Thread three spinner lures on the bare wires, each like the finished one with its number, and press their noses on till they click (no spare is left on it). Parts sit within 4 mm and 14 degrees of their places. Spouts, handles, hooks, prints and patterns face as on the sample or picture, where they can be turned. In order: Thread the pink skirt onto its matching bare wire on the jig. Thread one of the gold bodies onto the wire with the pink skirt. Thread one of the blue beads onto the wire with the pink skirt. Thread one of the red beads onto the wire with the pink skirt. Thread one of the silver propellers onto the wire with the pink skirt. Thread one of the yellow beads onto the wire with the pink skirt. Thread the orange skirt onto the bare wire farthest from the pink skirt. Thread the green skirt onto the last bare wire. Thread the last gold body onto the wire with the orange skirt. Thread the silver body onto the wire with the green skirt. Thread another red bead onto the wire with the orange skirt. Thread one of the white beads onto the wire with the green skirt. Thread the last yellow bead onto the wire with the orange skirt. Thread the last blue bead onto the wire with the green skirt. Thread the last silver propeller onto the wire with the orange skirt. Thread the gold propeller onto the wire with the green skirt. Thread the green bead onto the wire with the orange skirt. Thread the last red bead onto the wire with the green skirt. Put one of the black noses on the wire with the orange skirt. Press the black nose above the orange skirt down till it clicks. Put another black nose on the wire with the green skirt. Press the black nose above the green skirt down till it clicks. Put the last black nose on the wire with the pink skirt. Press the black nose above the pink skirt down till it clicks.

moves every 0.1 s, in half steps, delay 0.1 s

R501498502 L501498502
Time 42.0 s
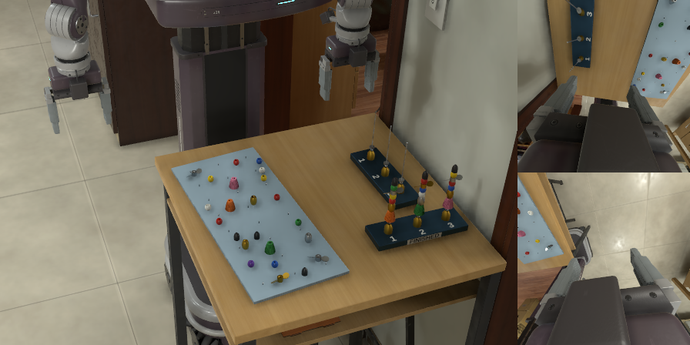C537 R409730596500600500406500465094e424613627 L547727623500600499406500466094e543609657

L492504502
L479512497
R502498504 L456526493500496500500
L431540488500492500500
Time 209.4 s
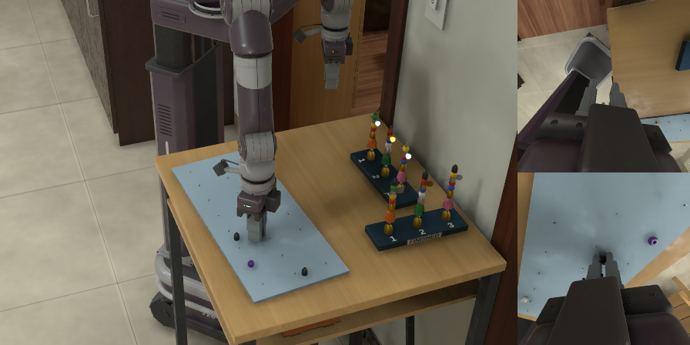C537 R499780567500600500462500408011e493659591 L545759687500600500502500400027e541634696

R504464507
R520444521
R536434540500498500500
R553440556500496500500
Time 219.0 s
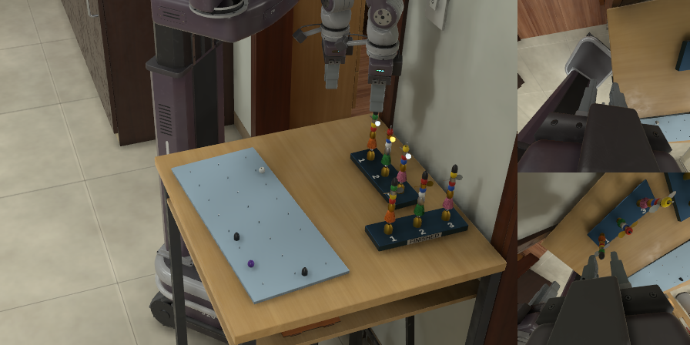C537 R565741633501600500486500401026e533624644 L545759687500600500502500400027e541634696

R462510421
R458526407
R455534402498502501500
R452534401
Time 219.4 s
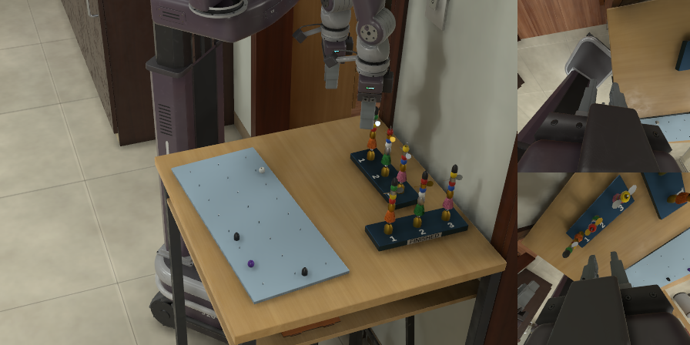C537 R557744616500600501486501401026e530625634 L545759687500600500502500400027e541634696

R452534401
R453534403498500501496
R453534403
R453534403
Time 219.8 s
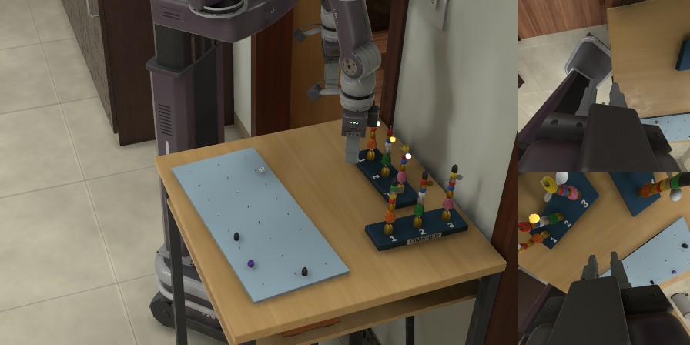C537 R547752595500600501485501401022e525632619 L545759687500600500502500400027e541634696

R453534403496502502500
R453534403
R453534403497502499500
R453534403
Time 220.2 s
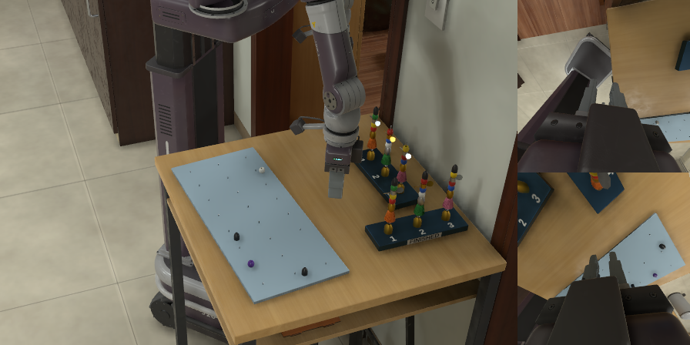C537 R538759575500600501485501401022e518642606 L545759687500600500502500400027e541634696

R453534403
R455534402
R456532404496502502500
R457530410
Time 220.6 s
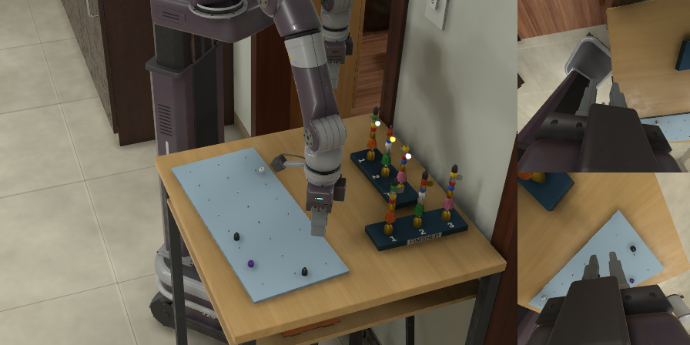C537 R527767551500600501484501401022e508659593 L545759687500600500502500400027e541634696

R466524432
R477516455
R489506479
hold
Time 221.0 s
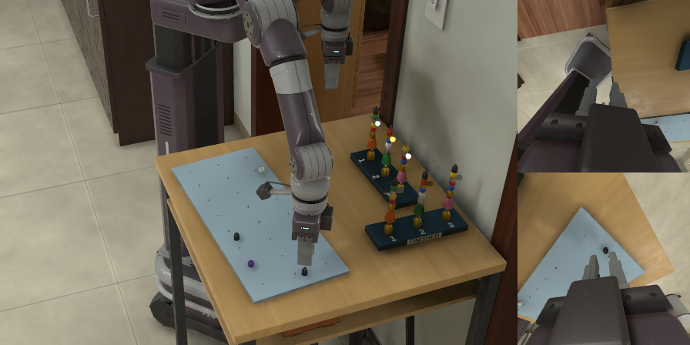C537 R522771540500600500483500401022e504669589 L545759687500600500502500400027e541634696

hold
hold
R499508503
R499520503
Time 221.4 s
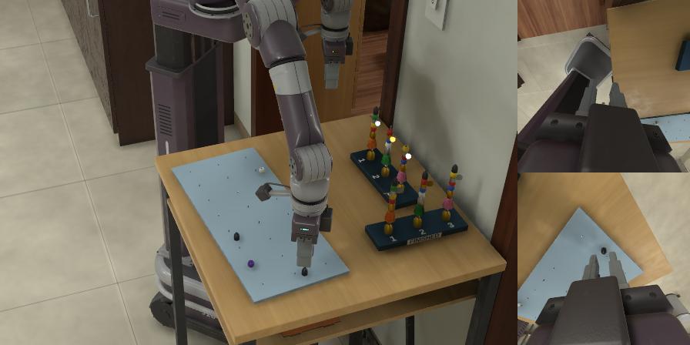C537 R522772540500600500483500401022e504669589 L545759687500600500502500400027e541634696

R499530503
R499534503
R501528502
R501516502
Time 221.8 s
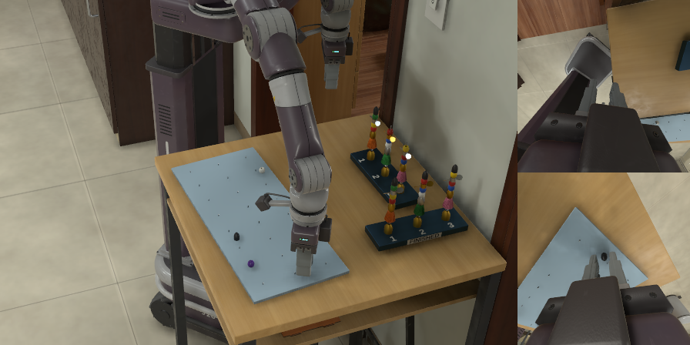C537 R522779540500600500483500401022e504676590 L545759687500600500502500400027e541634696

R499506503
hold
hold
R499496503500500500487
hold
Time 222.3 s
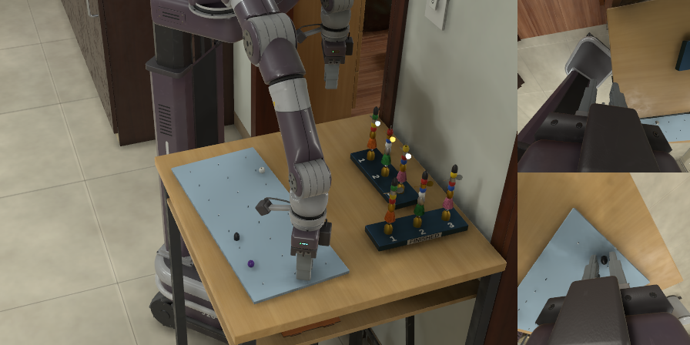C537 R522780540500600500483500401022e504678590 L545759687500600500502500400027e541634696

hold
hold
R499498503500500500497
hold
hold
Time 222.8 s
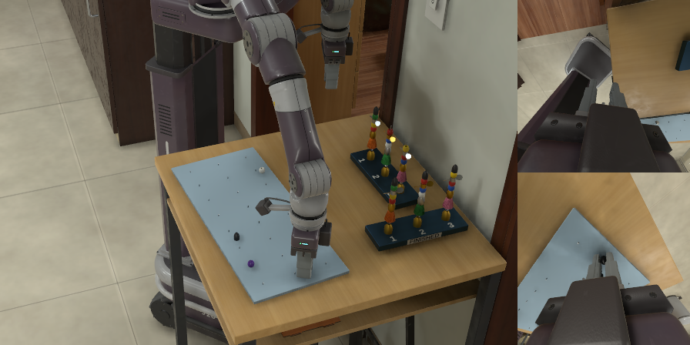C537 R522780540500600500483500401011e504678590 L545759687500600500502500400027e541634696

R502480504
R505460509
R518438531
R532428555500498500500
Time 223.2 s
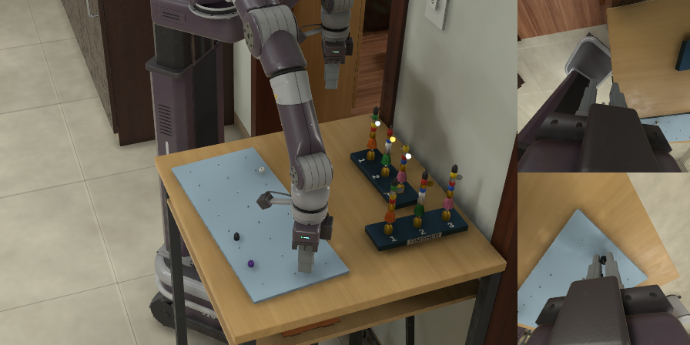C537 R523775541500600500483500401011e505673590 L545759686500600500502500400027e541634696

R546436578500494500500
R554450589502490499500
R557460595502488499500
R558462596502488499500
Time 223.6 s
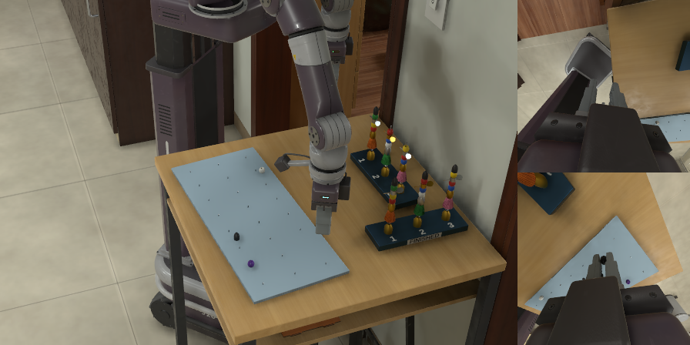C537 R533763557500600499488499401011e511655596 L545759687500600500502500400027e541634696

R559462598503488501500
R558462596503488501500
R558462596502488499500
R559462598502488499500
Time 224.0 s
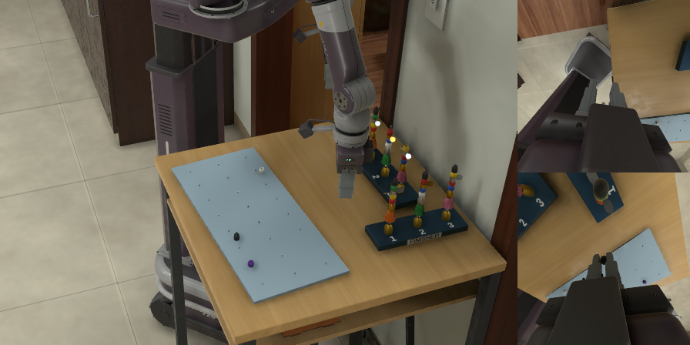C537 R545756577500600499497499400011e520643606 L545759687500600500502500400027e541634696

R559462598502488499500
R559462598502488499500
R559462595500488500500
R559462595501488502500
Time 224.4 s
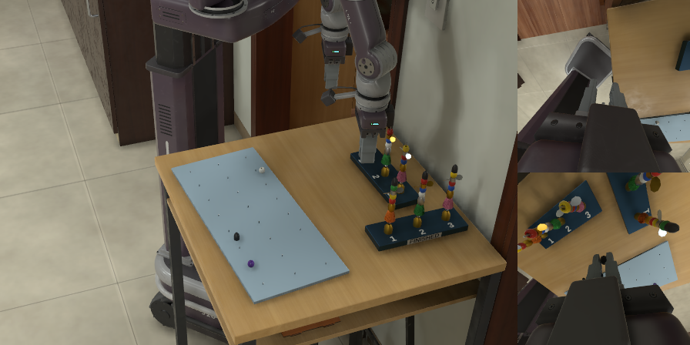C537 R557748596500600499505499400011e527634619 L545759687500600500502500400027e541634696

R558464596503490501500
R553466592502492499500
R542472570
R529480548502498499500
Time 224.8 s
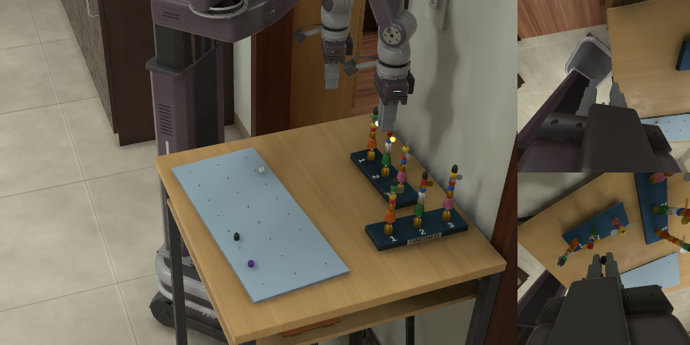C537 R570741616500600499512499401011e534628635 L545759687500600500502500400027e541634696

R515490526
R505496509
hold
hold
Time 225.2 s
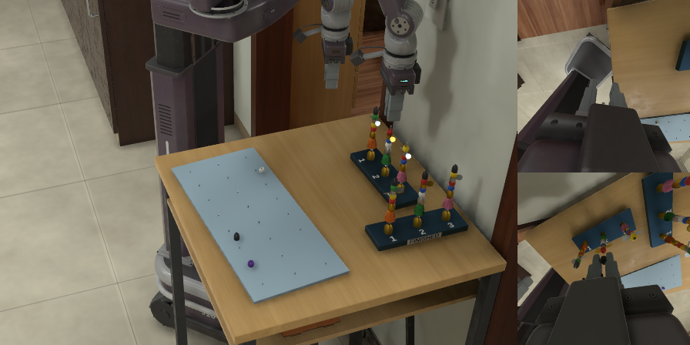C537 R572740619500600500512500401011e534627637 L545759687500600500502500400027e541634696

R499508503
R499518503
R498524501
R496522502
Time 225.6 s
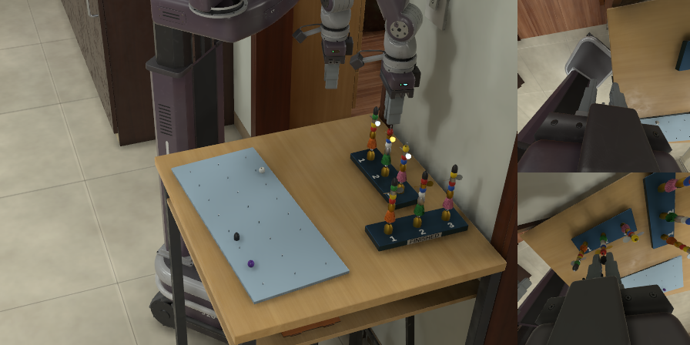C537 R572742619500600500512500401011e535629636 L545759687500600500502500400027e541634696

R496518502
R499512503500500500511
hold
hold
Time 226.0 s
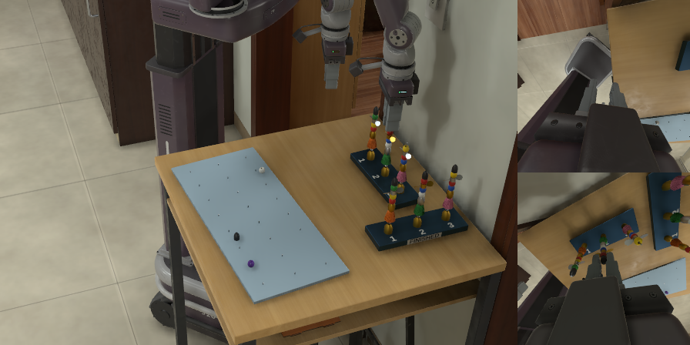C537 R571746619499600500512500401022e536632636 L545759687500600500502500400027e541634696

hold
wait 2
R498490501
R498480501
R499476503
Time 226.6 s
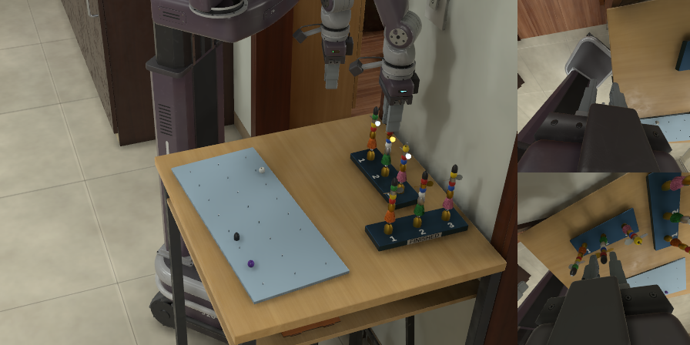C537 R571745619500600500512500401022e536632636 L545759687500600500502500400027e541634696

R499478503500500500478
R499486503
R498496501500500500500
R498504501
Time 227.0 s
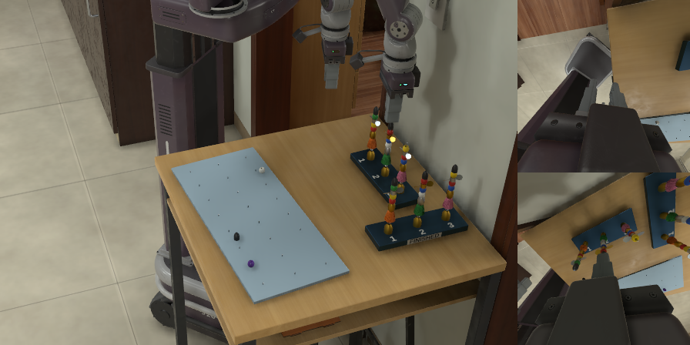C537 R571742619500600500512500401000e535629636 L545759687500600500502500400027e541634696

R498510501
R499512503
R497514504
R496518502
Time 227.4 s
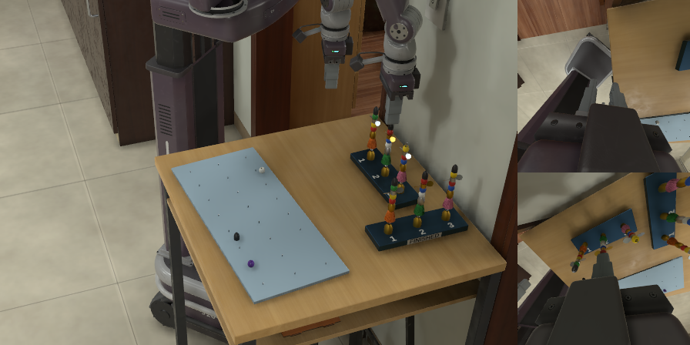C537 R572743619500600500512500401000e536630636 L545759687500600500502500400027e541634696

R496522502
R496524502
hold
R496518502
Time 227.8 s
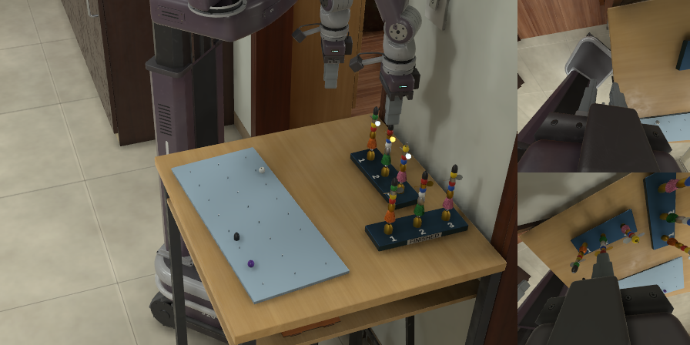C537 R572743619501600499512499401000e536630636 L544759687500600500502500400027e541634696

R496512502
R496502502
R497494504
R499492503
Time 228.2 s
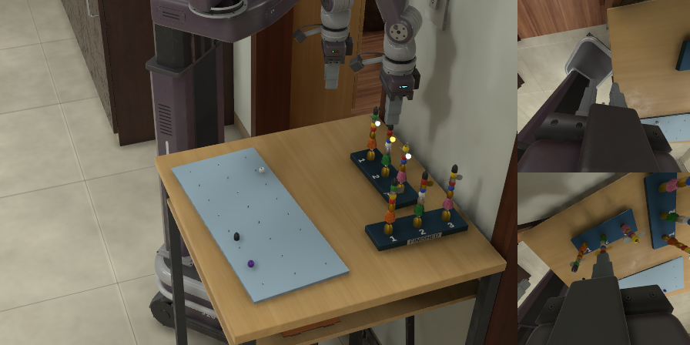C537 R572743619500600500512500401000e535630636 L545760687500600500502500400027e541634696

hold
R496494502
hold
R498498501500500500521
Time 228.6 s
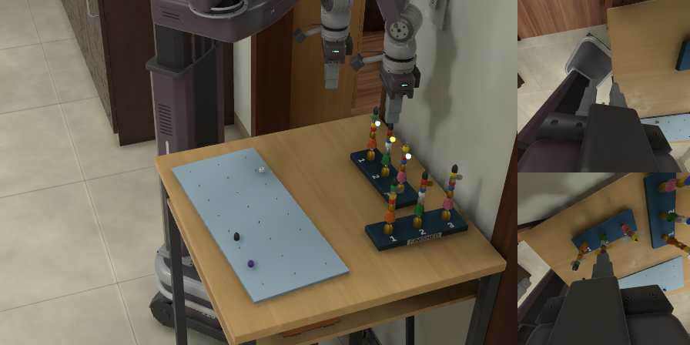C537 R571742619500600500512500401000e535629636 L545759687500600500502500400027e541634696

hold
hold
hold
R499500503
R499508503
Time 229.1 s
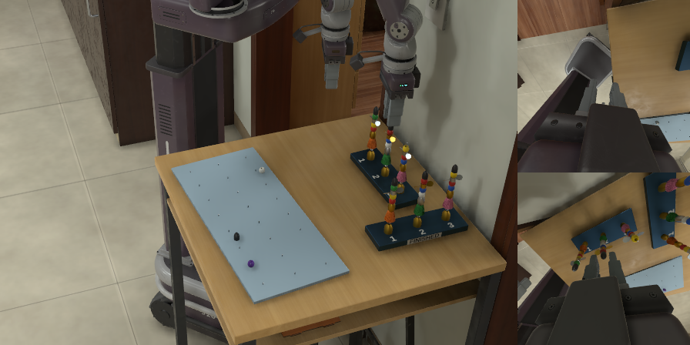C537 R571742619500600500512500401021e535629636 L545759687500600500502500400027e541634696

R499518503
R498520501
R498516501
R499508503
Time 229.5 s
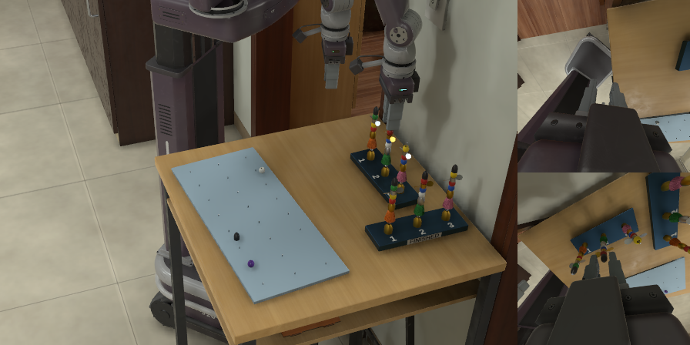C537 R571746619500600500512500401021e536632636 L545759687500600500502500400027e541634696

R499502503
hold
R498498501500500500490
hold
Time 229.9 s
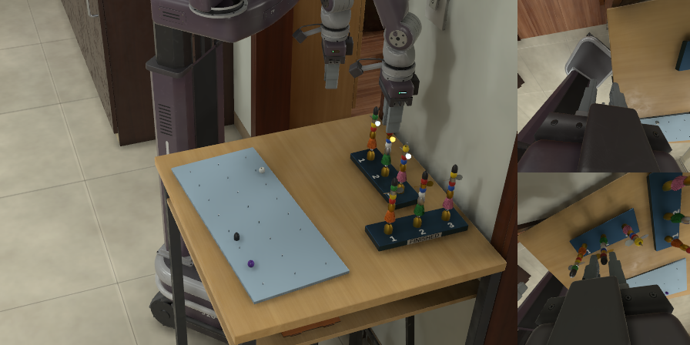C537 R571747619500600500512500401021e537632636 L545759687500600500502500400027e541634696

hold
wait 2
R499494503
R499492503
R499490503
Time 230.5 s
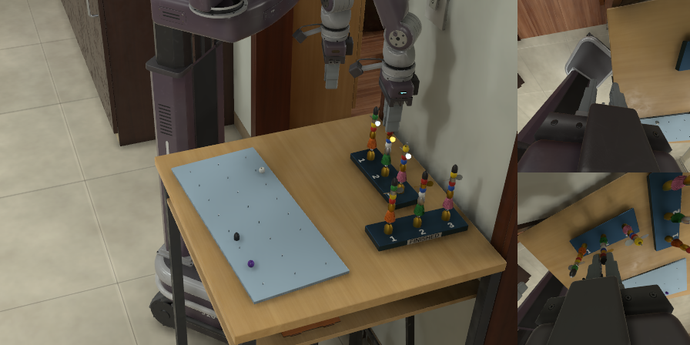C537 R571747619500600500512500401012e537632636 L545759687500600500502500400027e541634696

R499490503
R499490503
hold
hold
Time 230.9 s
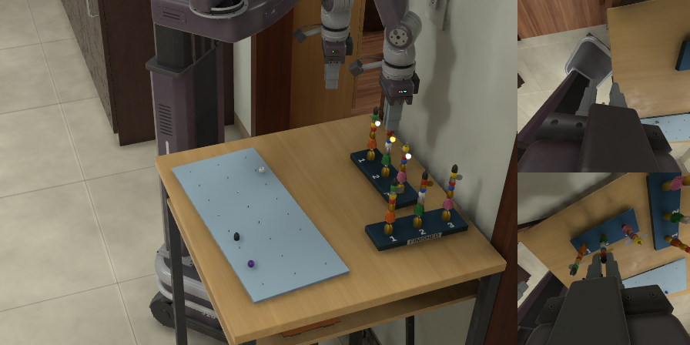C537 R571746619500600500512500401012e536631636 L545759687500600500502500400027e541634696

hold
R498496501499500498514
hold
R499496503500500500500
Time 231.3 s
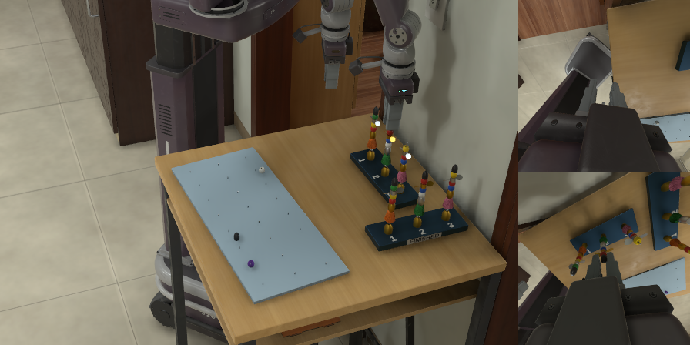C537 R572745619500600500512500401026e536631636 L545759687500600500502500400027e541634696

R499498503
hold
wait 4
R497500504
hold
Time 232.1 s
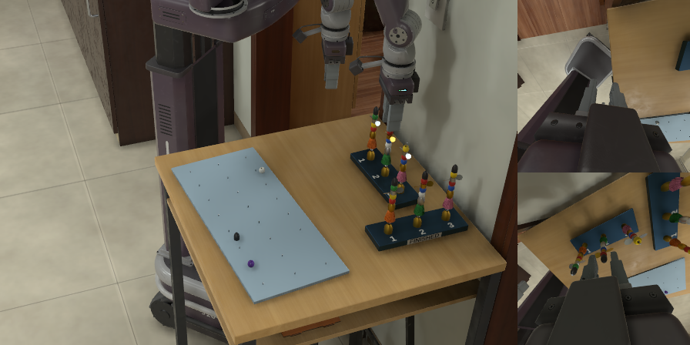C537 R572745619500600500512500401026e536631636 L545759687500600500502500400027e541634696

hold
hold
R495484498
R484470490
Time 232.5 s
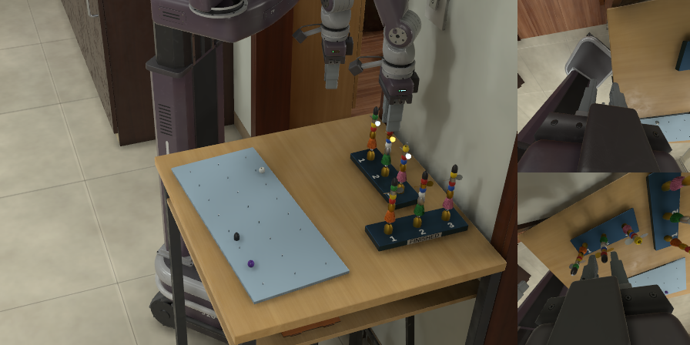C537 R571745620500600500512500401026e536631636 L545759687500600500502500400027e541634696

R458466474
R430472459500502500500
R413484448500506500500
R406496442498508501500
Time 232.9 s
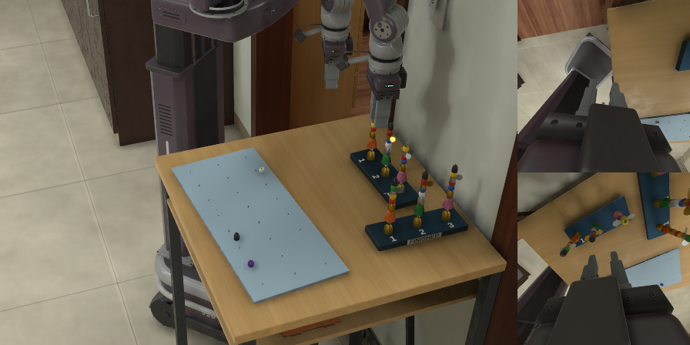C537 R561739613501600500511500401026e530625633 L545759687500600500502500400027e541634696

R406506442499510503500
R406514442499510503500
R407520444498510501500
R407524444498510501496
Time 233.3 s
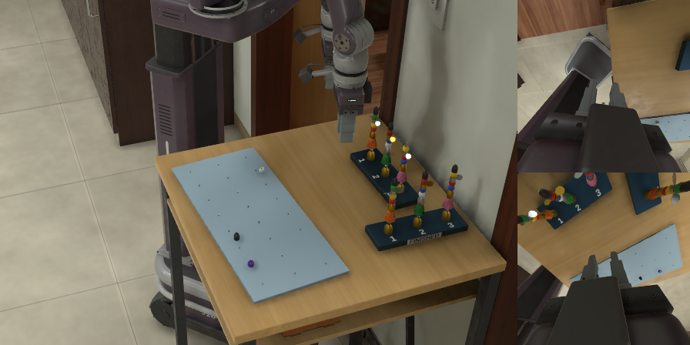C537 R542741601500600500504500400026e520623624 L545759687500600500502500400027e541634696

R408530446499510503500
R409536448499508503500
R410540447498508501500
R412540446498510501500
